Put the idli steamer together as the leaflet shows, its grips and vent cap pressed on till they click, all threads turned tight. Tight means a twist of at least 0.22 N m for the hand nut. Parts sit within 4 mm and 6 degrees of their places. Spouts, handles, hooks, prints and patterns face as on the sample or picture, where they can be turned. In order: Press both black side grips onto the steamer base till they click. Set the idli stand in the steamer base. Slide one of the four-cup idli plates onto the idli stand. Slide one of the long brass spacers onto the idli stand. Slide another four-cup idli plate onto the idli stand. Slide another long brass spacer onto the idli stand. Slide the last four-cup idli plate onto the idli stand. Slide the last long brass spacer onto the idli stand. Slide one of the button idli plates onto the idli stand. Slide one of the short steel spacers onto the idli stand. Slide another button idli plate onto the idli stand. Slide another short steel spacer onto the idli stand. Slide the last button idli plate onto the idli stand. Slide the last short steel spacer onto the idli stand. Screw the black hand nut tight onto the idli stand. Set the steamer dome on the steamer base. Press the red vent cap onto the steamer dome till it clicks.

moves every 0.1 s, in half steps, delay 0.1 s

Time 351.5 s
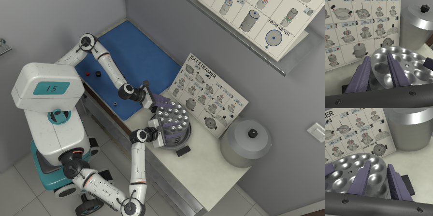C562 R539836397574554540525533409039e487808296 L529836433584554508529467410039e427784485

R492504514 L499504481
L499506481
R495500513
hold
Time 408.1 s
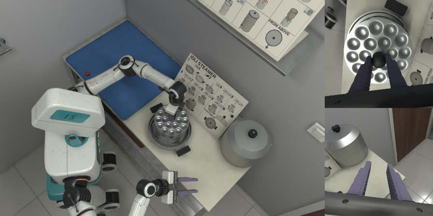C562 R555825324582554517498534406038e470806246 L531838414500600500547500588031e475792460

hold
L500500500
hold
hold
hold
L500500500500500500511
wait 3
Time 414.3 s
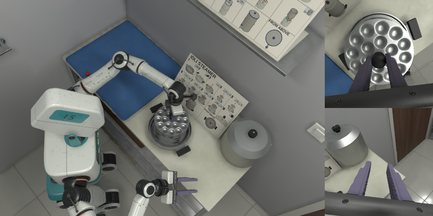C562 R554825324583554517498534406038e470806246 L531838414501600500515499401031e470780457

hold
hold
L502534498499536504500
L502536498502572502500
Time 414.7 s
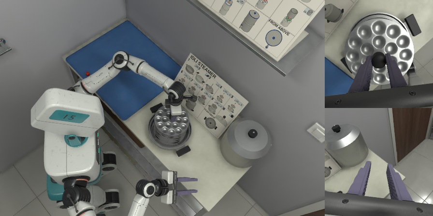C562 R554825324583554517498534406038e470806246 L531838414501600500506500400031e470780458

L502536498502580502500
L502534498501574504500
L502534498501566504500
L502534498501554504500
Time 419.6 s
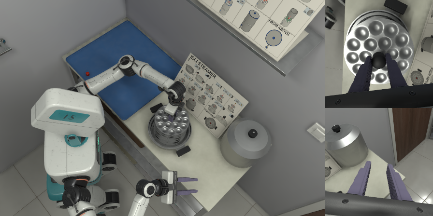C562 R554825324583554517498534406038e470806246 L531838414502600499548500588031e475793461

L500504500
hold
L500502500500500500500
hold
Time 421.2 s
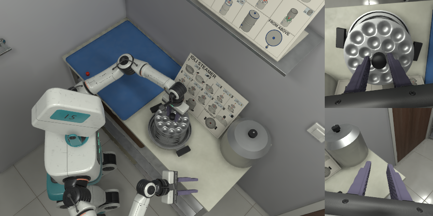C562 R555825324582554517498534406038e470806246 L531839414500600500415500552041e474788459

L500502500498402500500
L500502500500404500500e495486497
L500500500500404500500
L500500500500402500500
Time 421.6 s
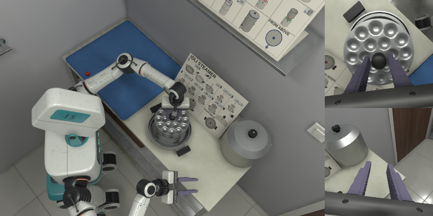C562 R555825324582554517498534406038e470806246 L531839414500600500401500489041e473786459

L500500500500402500500
L500500500498408500500
L500500500498444500500
L500500500500482500500
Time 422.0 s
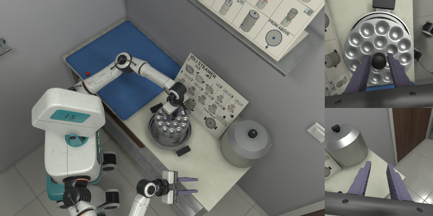C562 R555825324582554517498534406038e470806246 L531839414500600500437500422041e472784459

L500500500e497494495
L500500500500500500460
L500500500
hold
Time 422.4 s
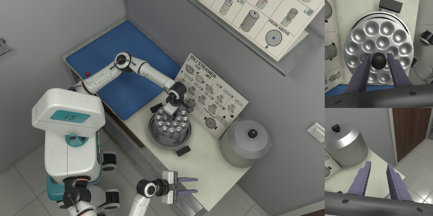C562 R555825324582554517498534406038e470806246 L531839414500600500440500420041e471783458

hold
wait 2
L500502500
L500510500
L500518500
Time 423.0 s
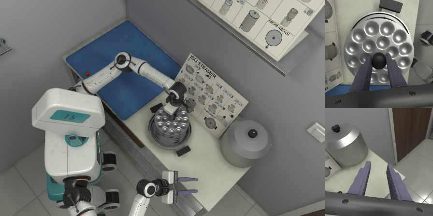C562 R555825324582554517498534406038e470806246 L531839414500600500440500420031e471783458

L500526500
L500534500500506500500
L500536500502536502500
L500536500502568502500
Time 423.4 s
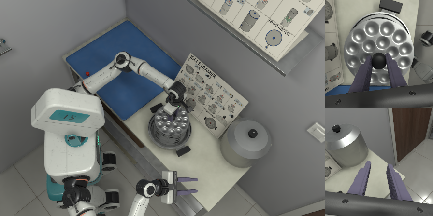C562 R554825324583554517498534406038e470806246 L532839414502600499438500421031e471783459

L500536500502578502500
L500536500504574503500
L500536500504566503500
L500536500502554502500
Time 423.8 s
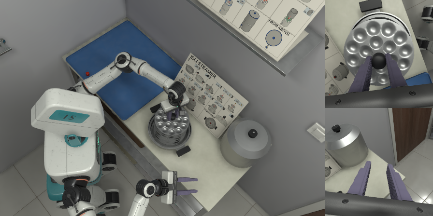C562 R554825324583554517498534406038e470806246 L531839414501600499407501463031e472786460

L500536500502532502500
hold
hold
L500536500502536502500e503510505
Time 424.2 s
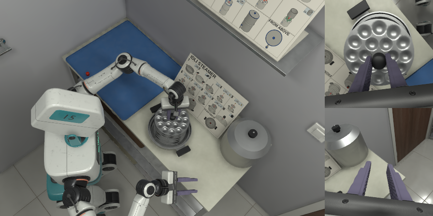C562 R554825324583554517498534406038e470806246 L531839414501600499401501487031e473787460

L500536500502572502500
L502536500502580502500
L502536500502576502500
L502536500502566500500
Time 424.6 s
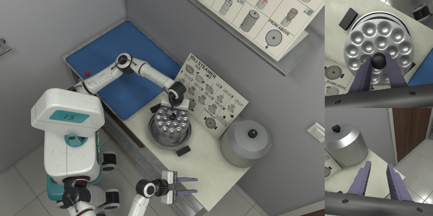C562 R554825324583554517498534406038e470806246 L531839414501600499404501528031e473788460

L502536500502554500500
L502536500502532502500
hold
hold
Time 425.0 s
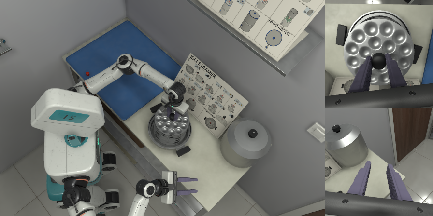C562 R554825324583554517498534406038e470806246 L531839414501600500421501562031e474789460

L502534500500536502500
L502534500500572502500
L502534500500580502500
L502534500502574502500e503516507
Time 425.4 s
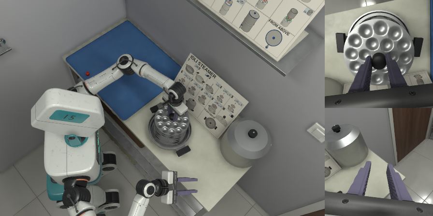C562 R554825324583554517498534406038e470806246 L531839414501600500447501585031e475791460

L502534500502566502500e503514507
L502534500500556502500e505516507
L502534500500532502500
hold
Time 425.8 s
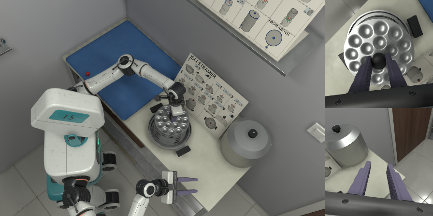C562 R554824324583554517498534406038e470806246 L531839414501600500486500599031e475791460

hold
L502534498500530502500
L502534498502556502500
L502534498502560502500
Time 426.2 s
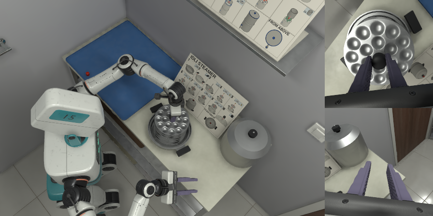C562 R554825324583554517498534406038e470806246 L531839414502600500499500600031e475791461

L502534498501556504500
L502534498501550504500
L502534498502542502500
L502534498502526502500
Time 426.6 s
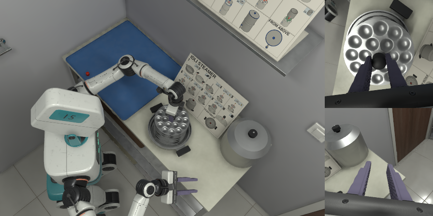C562 R554824324583554517498534406038e470806246 L531839414501600500542500591031e475793461

hold
hold
L502518498
L502506498501502504510
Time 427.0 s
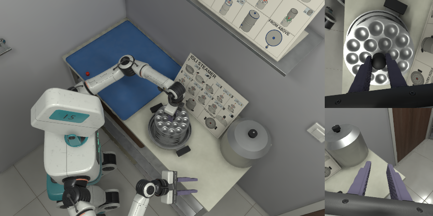C562 R554824324583554517498534406038e470806246 L531839414502600500549500587031e475793461

L502504498
hold
hold
L500500498500494500500
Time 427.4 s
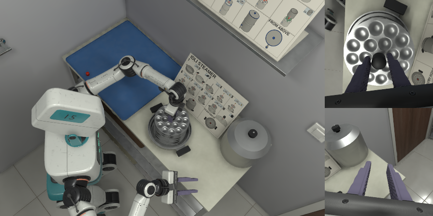C562 R555825324582554517498534406038e470806246 L532840414500600500549500587041e476793460

L500500500500458500500
L500500500500422500500
L500500500500406500500e494486501
L500500500500402500500
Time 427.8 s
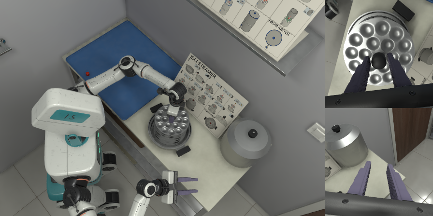C562 R555825324582554517498534406038e470806246 L532840414500600500520500598041e476793460

L500500500500402500500
L500502500498402500500
L500502500498402500500
L500500500500402500500
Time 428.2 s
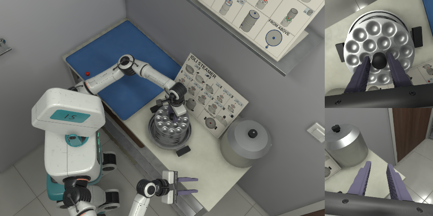C562 R555825324582554517498534406038e470806246 L532840414500600500448500585041e475790460

L500500500500402500500e493484496
L500502500500402500500
L500500500500402500500
L500500500500402500500
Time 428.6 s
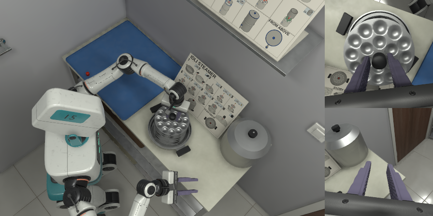C562 R555825324582554517498534406038e470806246 L532840414500600500404500527041e473787459

L500500500500404500500
L500502500500404500500
L500500500500402500500e492484498
L500500500500408500500
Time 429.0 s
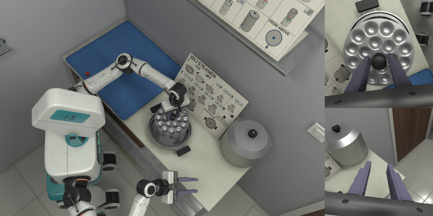C562 R555825324582554517498534406038e470806246 L532840414500600500411500455041e473785459

L500500500500444498500
L500502500500482500500
hold
L500500500500500500460
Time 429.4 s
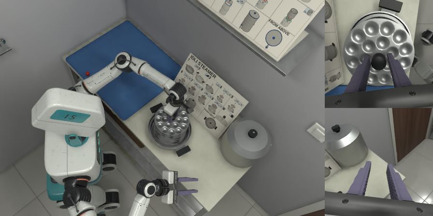C562 R555825324582554517498534406038e470806246 L532840414500600500439500421041e472783458

hold
hold
hold
hold
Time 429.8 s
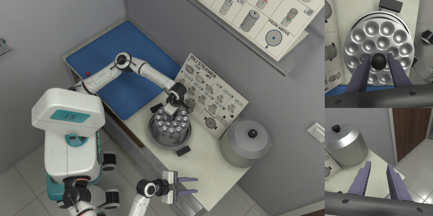C562 R555825324582554517498534406038e470806246 L532840414500600500439500421033e472783458

hold
L500502500
L500508500
L500518500
L500526500
L500534500500506500500
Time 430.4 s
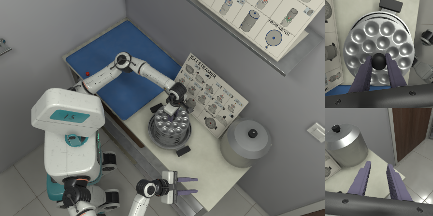C562 R555825324583554517498534406038e470806246 L532840414500600500439500421031e472783458

L500536500500536500500
L500536500502568502500
L500536500501578504500
L500536502502576502500
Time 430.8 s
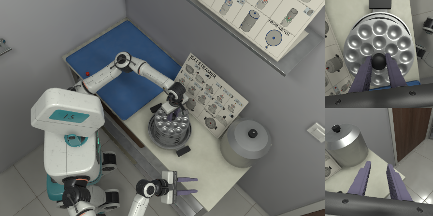C562 R554825324583554517498534406038e470806246 L532840414502600499417501445031e472785460

L500536502502568502500
L500536502504556503500e506514501
L500536502504532503500e504510501
L500536500502512502500e504510503
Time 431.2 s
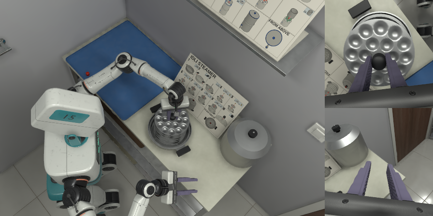C562 R554825324583554517498534406038e470806246 L531840414501600499401501486031e473786460

hold
hold
L500534502502528502500
L500534502502552502500
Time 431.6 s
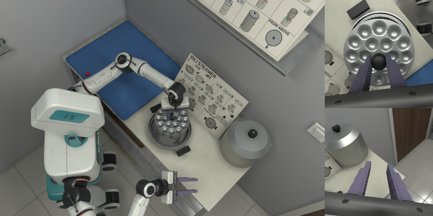C562 R554825324583554517498534406038e470806246 L531840414502600499401501490031e472786460

L500534500502556502500
L502534500502552502500
L502534500504548503500
L502534502502540502500
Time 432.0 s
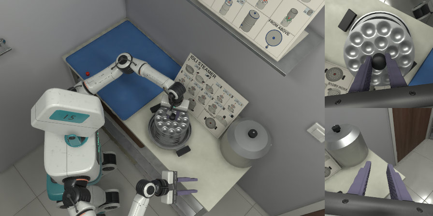C562 R554825324583554517498534406038e470806246 L531840414501600499404501528031e473788460

L502534500502524502500
hold
hold
L502534500500528502500
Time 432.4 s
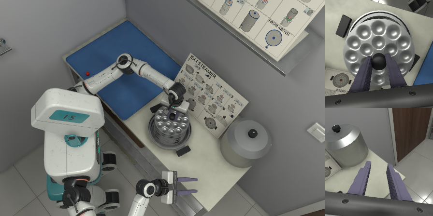C562 R554825324583554517498534406038e470806246 L531840414501600500409501541031e474788460

L502534500500552502500
L502534500502558502500
L502534500502554502500
L502534500500548502500
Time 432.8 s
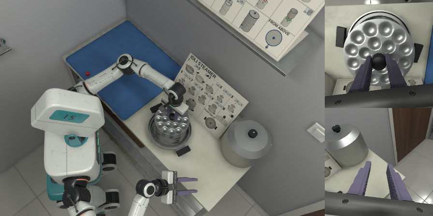C562 R554825324583554517498534406038e470806246 L531840414501600500430501571031e474790460

L502532500500540502500
L502532500502526502500
hold
hold
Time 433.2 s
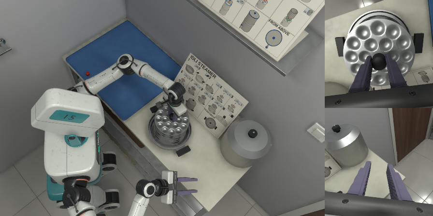C562 R554825324583554517498534406038e470806246 L531840414501600500443501582031e474791461

L502516500
L502502500
L502500500500500502500
L502498500500494502500
Le499490496
